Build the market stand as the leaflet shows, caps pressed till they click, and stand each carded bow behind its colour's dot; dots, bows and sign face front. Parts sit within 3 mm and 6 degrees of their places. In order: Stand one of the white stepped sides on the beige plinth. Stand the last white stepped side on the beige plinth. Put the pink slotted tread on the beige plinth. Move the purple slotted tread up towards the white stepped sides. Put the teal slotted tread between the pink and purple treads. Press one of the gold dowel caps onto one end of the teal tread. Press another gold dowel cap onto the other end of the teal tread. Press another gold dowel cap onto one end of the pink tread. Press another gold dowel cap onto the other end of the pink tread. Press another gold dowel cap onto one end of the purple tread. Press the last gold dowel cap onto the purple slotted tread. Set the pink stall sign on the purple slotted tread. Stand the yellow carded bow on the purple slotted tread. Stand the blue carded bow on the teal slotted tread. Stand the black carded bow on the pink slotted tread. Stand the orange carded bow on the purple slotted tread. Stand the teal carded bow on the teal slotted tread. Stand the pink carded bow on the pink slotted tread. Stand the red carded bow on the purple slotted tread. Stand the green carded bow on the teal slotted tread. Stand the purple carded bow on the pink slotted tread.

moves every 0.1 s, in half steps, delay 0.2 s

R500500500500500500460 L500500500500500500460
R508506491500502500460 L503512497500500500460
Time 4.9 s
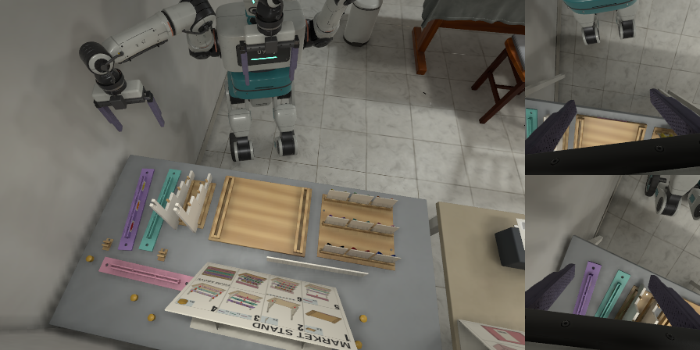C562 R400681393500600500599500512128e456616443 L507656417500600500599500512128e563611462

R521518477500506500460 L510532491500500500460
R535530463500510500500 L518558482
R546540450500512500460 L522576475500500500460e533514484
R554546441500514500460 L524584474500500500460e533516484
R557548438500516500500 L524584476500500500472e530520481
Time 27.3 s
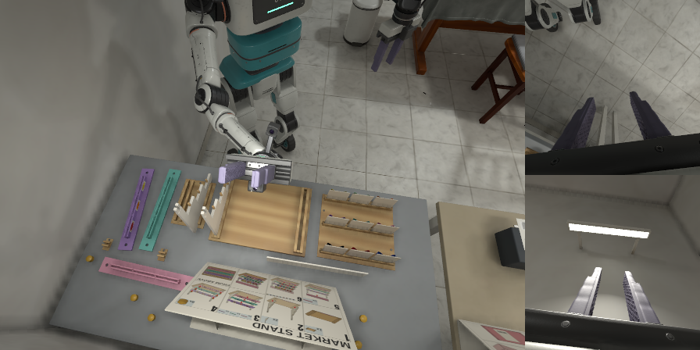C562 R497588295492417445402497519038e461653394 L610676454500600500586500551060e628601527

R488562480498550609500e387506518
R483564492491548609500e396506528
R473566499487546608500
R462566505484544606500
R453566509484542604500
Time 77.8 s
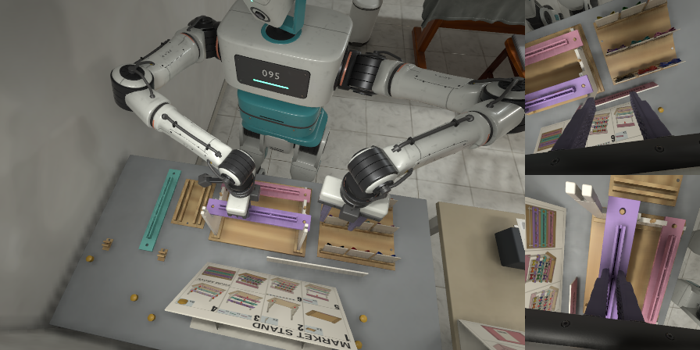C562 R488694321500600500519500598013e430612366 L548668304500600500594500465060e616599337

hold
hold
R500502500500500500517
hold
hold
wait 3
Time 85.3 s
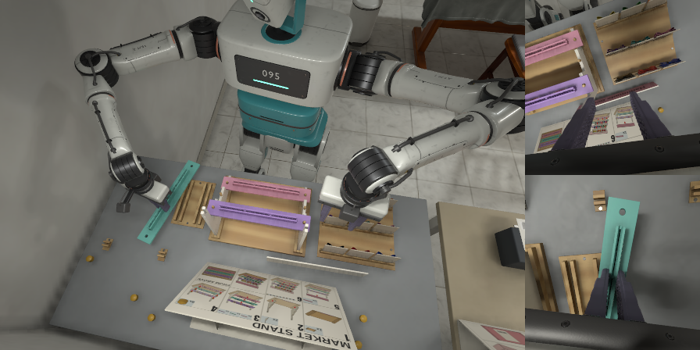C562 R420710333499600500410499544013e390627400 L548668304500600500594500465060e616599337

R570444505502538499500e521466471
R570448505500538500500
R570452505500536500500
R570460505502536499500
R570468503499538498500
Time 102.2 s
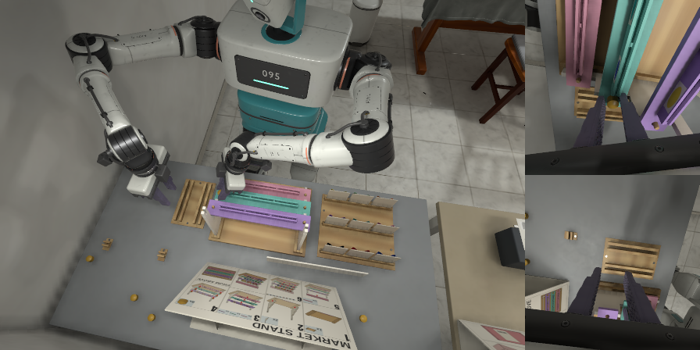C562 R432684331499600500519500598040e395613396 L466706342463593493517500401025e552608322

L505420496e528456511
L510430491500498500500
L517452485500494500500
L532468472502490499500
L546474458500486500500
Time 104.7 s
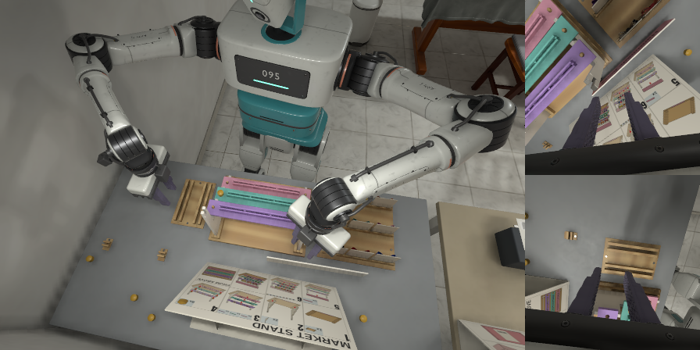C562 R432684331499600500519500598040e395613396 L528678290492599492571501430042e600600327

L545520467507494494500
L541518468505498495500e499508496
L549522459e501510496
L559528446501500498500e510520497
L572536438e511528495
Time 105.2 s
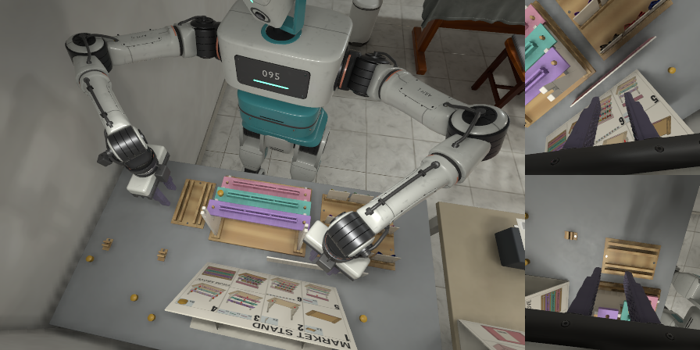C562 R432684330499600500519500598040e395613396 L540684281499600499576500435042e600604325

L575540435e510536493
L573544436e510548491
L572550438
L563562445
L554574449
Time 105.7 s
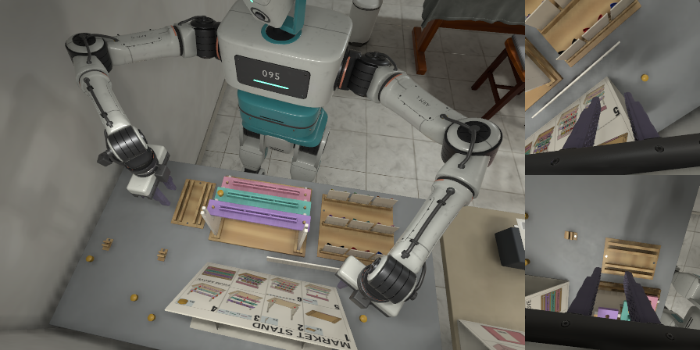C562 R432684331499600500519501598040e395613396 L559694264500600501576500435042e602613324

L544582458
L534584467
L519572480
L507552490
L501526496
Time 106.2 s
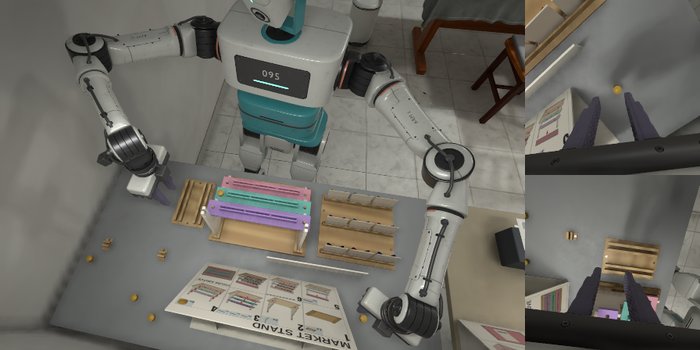C562 R432684331499600500519501598040e395613396 L574715251500600501576500435042e597628320

hold
L500502500
hold
hold
L500516500e493502498
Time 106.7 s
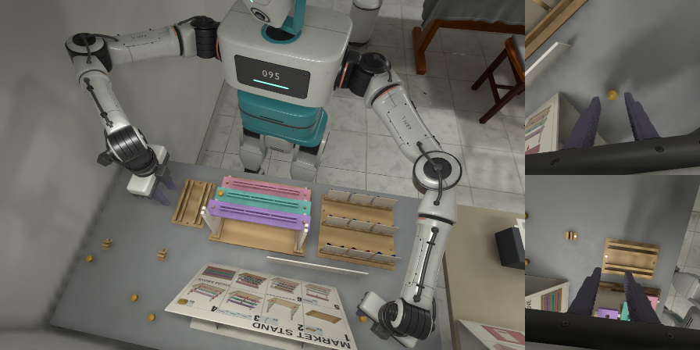C562 R432684331499600500519500598040e395613396 L575722250500600500576500435042e595633319

L499538498
L498546499
L498544501
L500528500
hold
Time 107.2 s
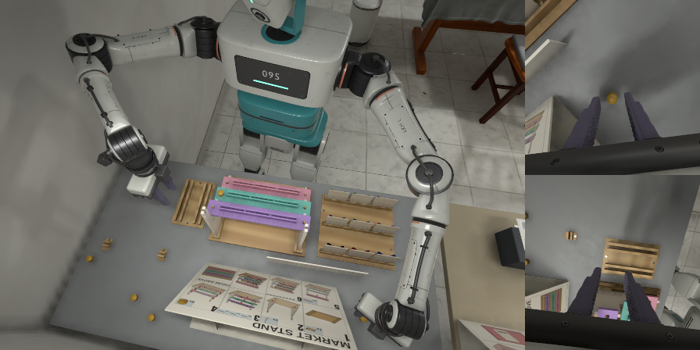C562 R432684331499600500519500598040e395613396 L575729250500600500576500435042e593636318

hold
L500500500500500500460
L502500499500500500460
L500500500500500500460
L500500500500500500464
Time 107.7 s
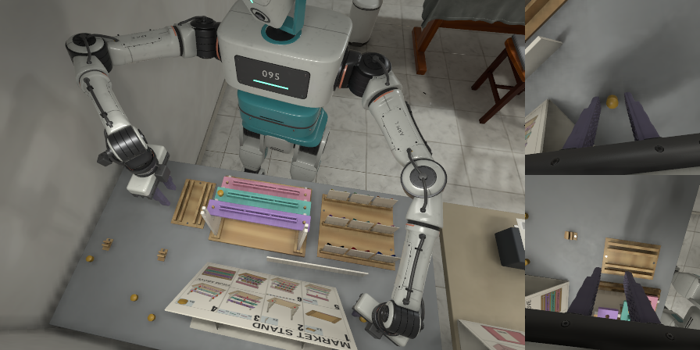C562 R432684331499600500519500598040e395613396 L575732250500600500576500435042e592638318

hold
hold
L500498500
L501482502
L499462504
L489454520500504500500
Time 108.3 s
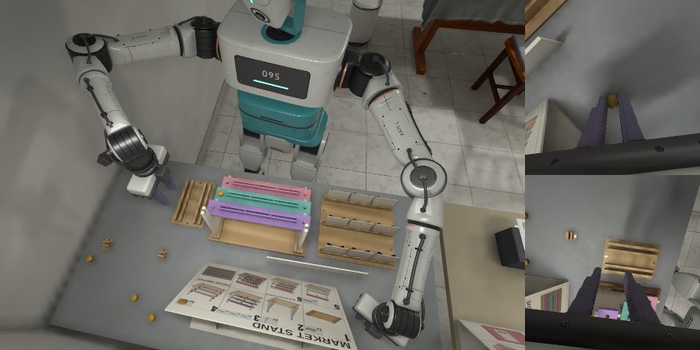C562 R432684331499600500519500598040e395613396 L575732250500600500576500435019e592638318

Re500498500 L479456541500508500500e546450514
L469454561502510499500e552446523
L463450575502514501500e550450523
L457452583502516501500
L456454585502516501500
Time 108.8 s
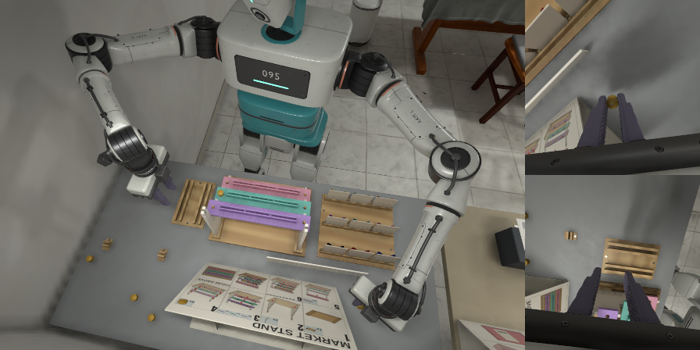C562 R432684331500600500519500598040e395613396 L569719260501600499572499430019e602627322

L456456585502516499500
L456456585502516499500
L456458585502516501500e517474516
L456458585502516501500
L456458587504516499500
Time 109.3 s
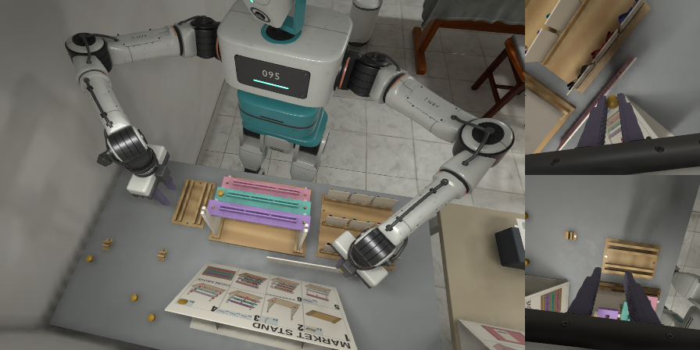C562 R432684331500600500519500598040e395613396 L557706284500600499560499420019e613618328

L456460587504516499500
L456462581502516499500
L462466571502514499500
L470476556502512501500e487480499
L477486544502508501500
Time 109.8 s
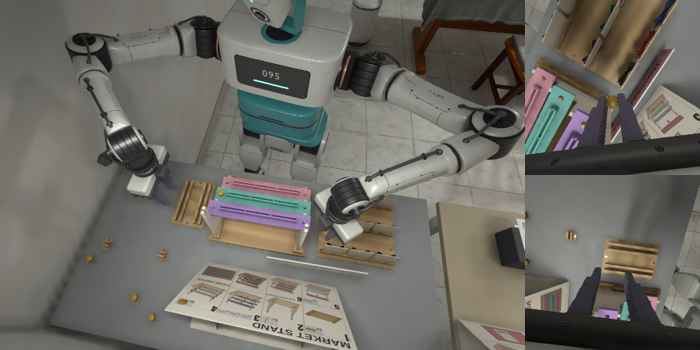C562 R432684331500600500519500598040e395613396 L545695307500600499547499412019e615611331

L479492541502508499500
L479498543500508500500
L477500544500508500500
L477502544500508500500
L480506539502508501500
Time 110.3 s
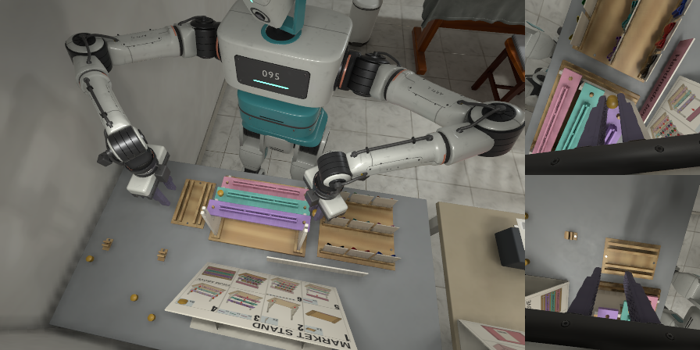C562 R432684331499600500519500598040e395613396 L539692320500600499540499408019e612608330

L482510532502508501500
L488520522
L492532515500502500500
L496540507e485508490
L499538502
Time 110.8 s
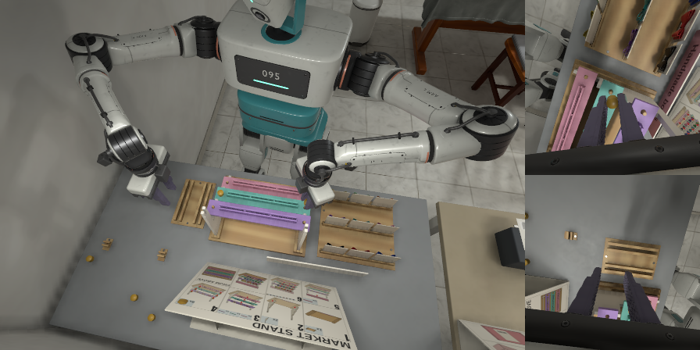C562 R432684331499600500519500598040e395613396 L534696329500600500534500406019e607607327

L500524500
hold
hold
hold
L500500500
L504504499
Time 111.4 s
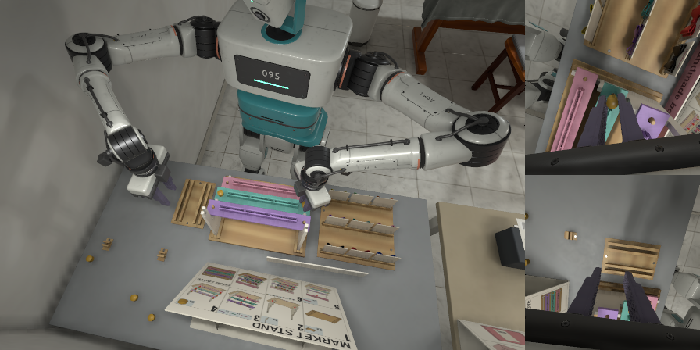C562 R432684331499600500519500598040e395613396 L534702329500600500534500406019e604609326

L504508499
L502510499
L502510499
L500510500
L500512500
L500512500
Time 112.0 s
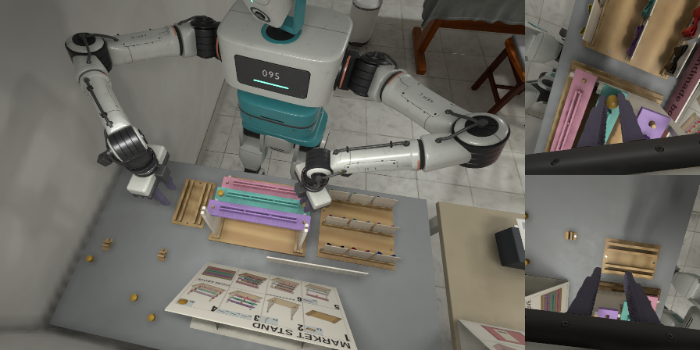C562 R432684331500600500519500598040e395613396 L534704329500600500534500406019e605610325

L502510499
L502510499
L502514501
L504518501
L504524501
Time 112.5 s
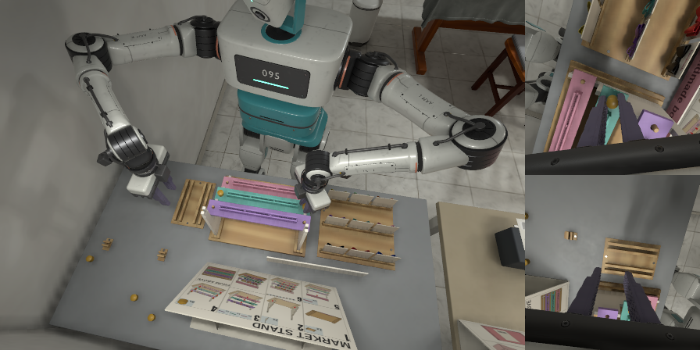C562 R432684331499600500519501598040e395613396 L534706329500600500534500406019e604611325

L506526500
L506528500
L499502498500500500500
L502500499
hold
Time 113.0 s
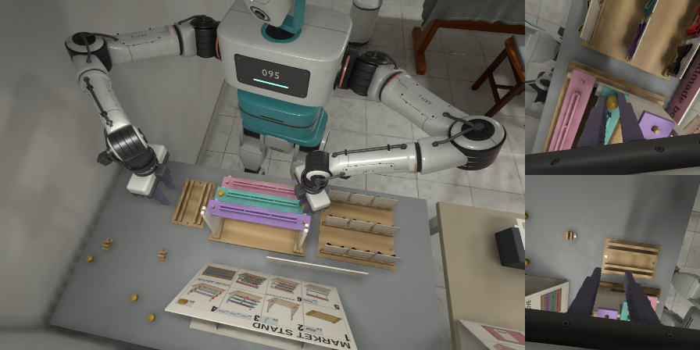C562 R432684331500600499519501598040e395613396 L534707329500600500534500406019e604612325

hold
R500500500
hold
R498502501 L502500501499500498510
R484504509500492500500 L502500501499500498507
R468508518500484500500 L502498501
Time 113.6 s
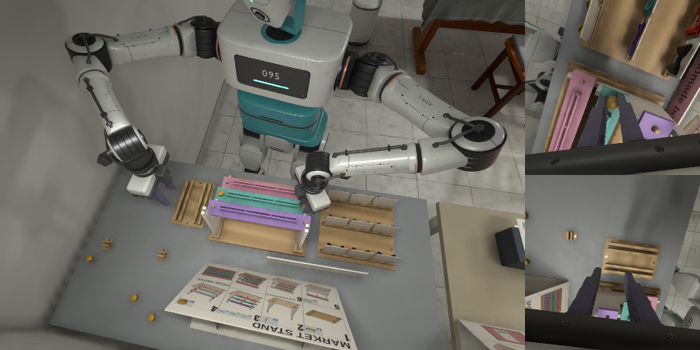C562 R432684330500600500519500598040e395613396 L534707329500600500534500406019e604612325

R451512526500478500500 L502482501
R437516533500472500500 L500462500
R429518537500468500500 L500442500
R426520538500466500500e477510557 L504428499500500500514
R426520538500466500500e480508555 L520428496
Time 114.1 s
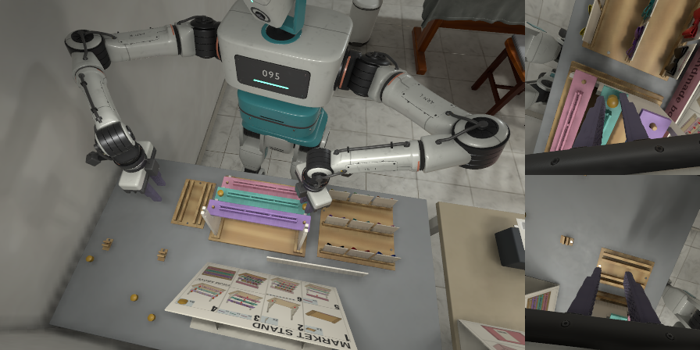C562 R421686336500600499502501600040e390616404 L535703329500600500534500406026e605611326

R429518537500466500500e483516551 L538438495
R433518536501468502500 L552456493
R436516531501472502500 L558474492
R453512524500478500500 L550488492
R469508515500486500500 L534494495
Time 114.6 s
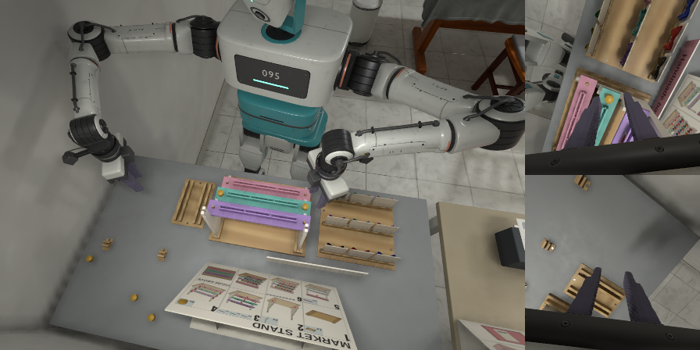C562 R401692346500600499470501596040e384621420 L542686328500600500534500406040e617607334

R483504507501494502500 L518498497
R494502502501498502500
R500500500
hold
hold
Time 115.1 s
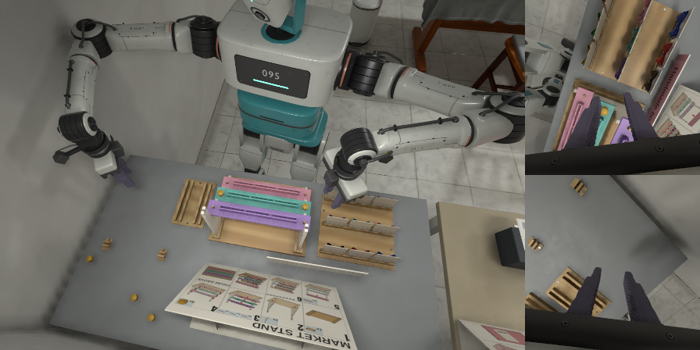C562 R393694350500600499459500591040e383622425 L551684327500600500534500406040e625610339

B500500503
B500500509
B500500515
B500500521
B500500528
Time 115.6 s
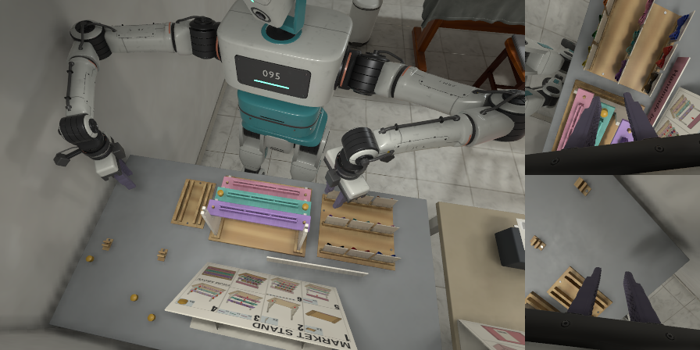C562 R395694348500600499458500591040e383622423 L552684327500600500535500406040e625610340

B500500534
R502500499 L502500501 B500500539
B500500544
B500500549
R499500498 B500500554
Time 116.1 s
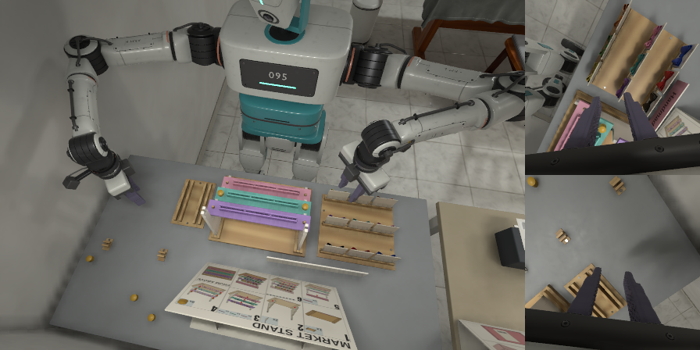C562 R406694333500600500447500584040e384622407 L565684333500600500547500412040e635610353

B500500559
R502500499 B500500563
B500500567
B500500570
B500500573
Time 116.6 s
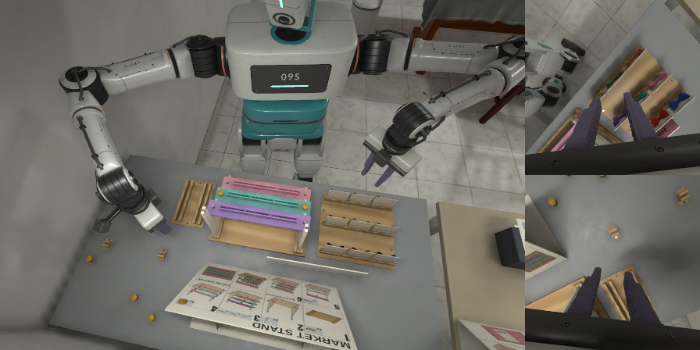C562 R430694309500600500429500570040e392622378 L585684345500600500566500424040e648610380

B500500576
B500500579
B500500580
B500500581
B500500582
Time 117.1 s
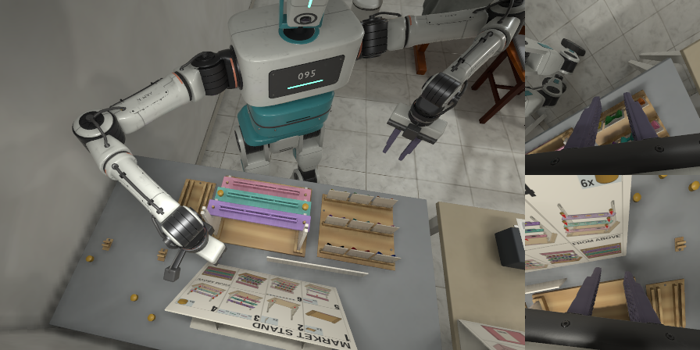C562 R468694288500600500411500546040e411622343 L605684367500600500585500447040e656610418

R502500499 L501500502 B500500583
Le498492501 B500500583
B500500582
B500500581
L500500500 B500500579
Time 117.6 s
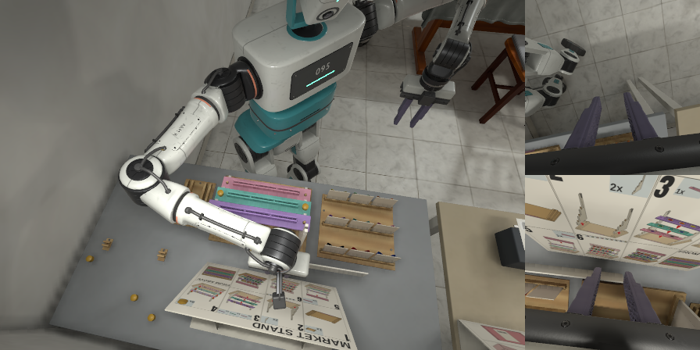C562 R515694278500600500401500516040e443622312 L620684397500600500597500477040e651610462

B500500577
B500500575
B500500572
B500500569
B500500565
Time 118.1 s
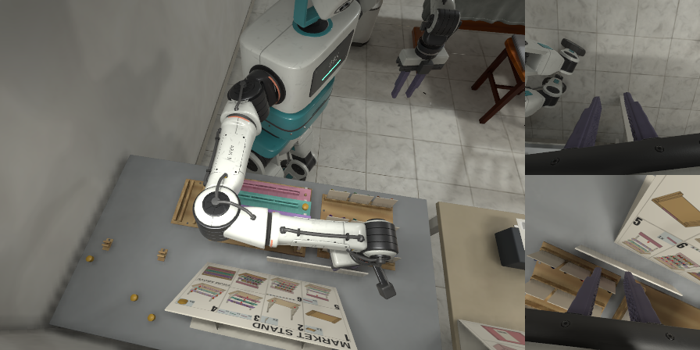C562 R559694283500600500401500486040e481622294 L624684428500600500600500507040e634609500

B500500561
R498500499 B500500557
L499500498 B500500552
B500500547
B500500541
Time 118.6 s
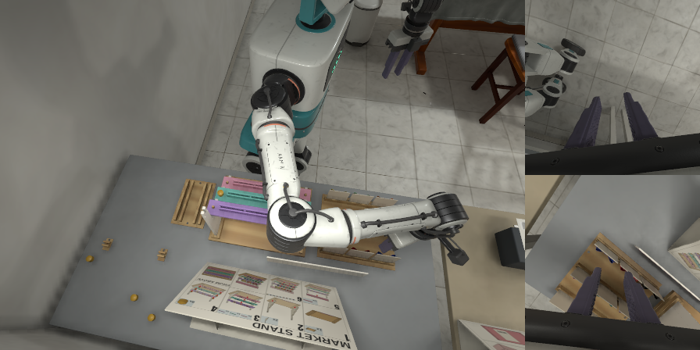C562 R592694297500600500407500462040e515622288 L620684453500600500595500531040e612609525

B500500536
B500500530
B500500525
R499500498 B500500519
B500500512
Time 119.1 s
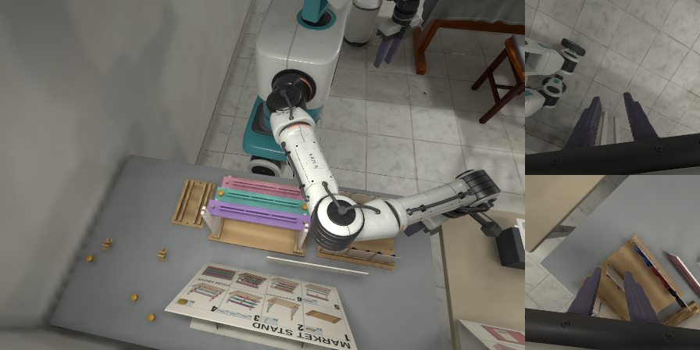C562 R610694308500600500414500449040e536622289 L615684467500600500590500544040e596609538

R498500499 L501500498 B500500505
B495500501
B482500500
B466500499
B455500499
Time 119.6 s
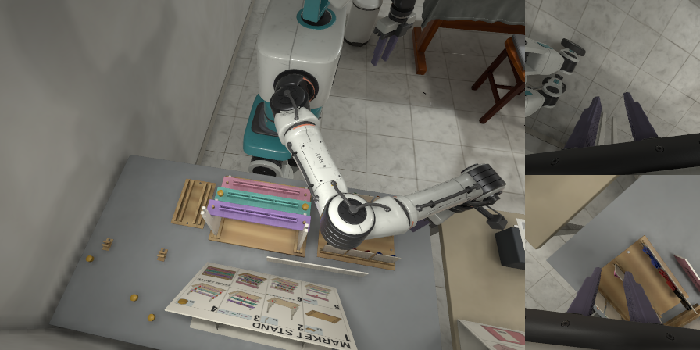C562 R612694311500600500415500447040e540622290 L613684470500600500588500547040e591609541

B453500499
B459500500
B473500500
B490500499
B500500495
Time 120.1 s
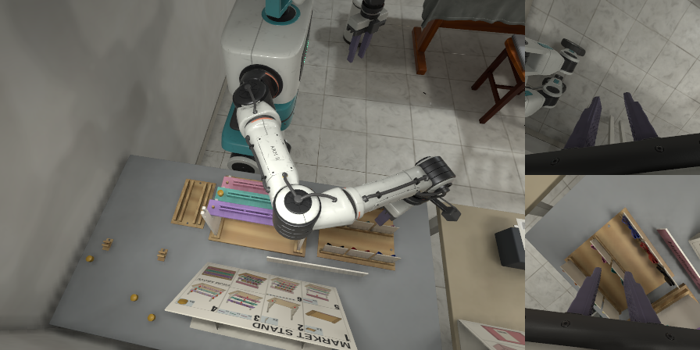C562 R589693316501600500415501447040e518622295 L590684475501600500589499546040e569609545

B503500488
B501500480
R496498499 B500500471
B500500464
B500500457
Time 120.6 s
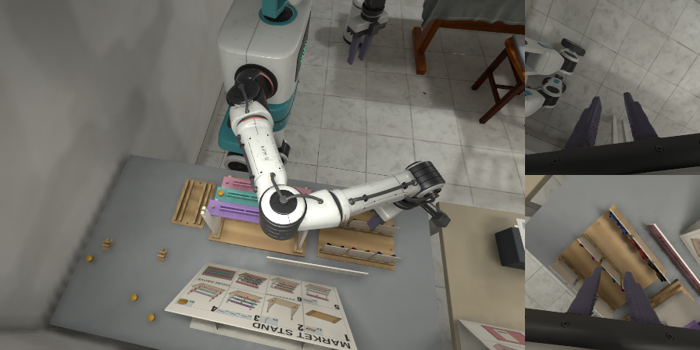C562 R583694312501600500413500451040e511622294 L591684470500600500591500542040e571609543

L501500498500502500500 B499500450
R498500499 B499500444
B500500439
B500500434
B500500429
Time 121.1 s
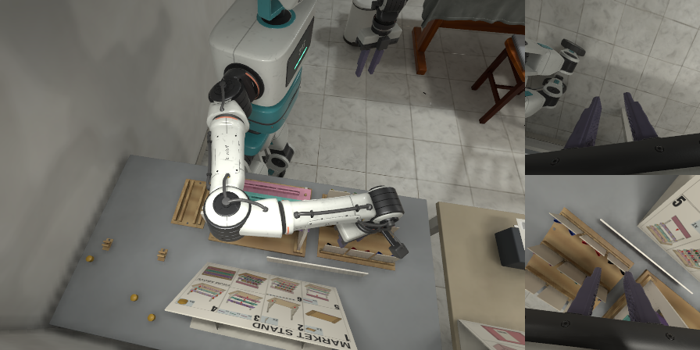C562 R558693297501600500405500468040e486622294 L597684451500600500597500523040e590609528

B500500426
B500500423
B500500421
B500500420
B500500420
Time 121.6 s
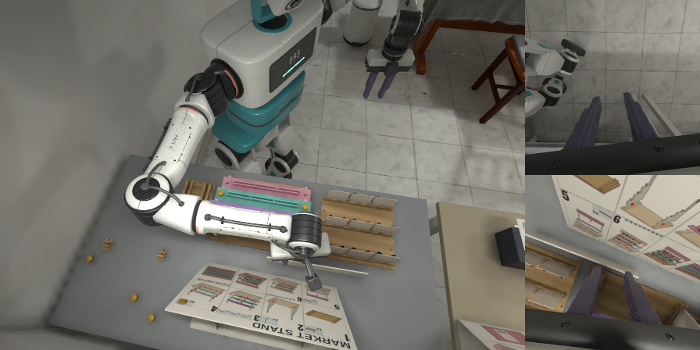C562 R517694285501600500400501497040e448622302 L598684422500600500600500495040e613609498

B500500420
B500500421
B500500424
B500500427
B500500431
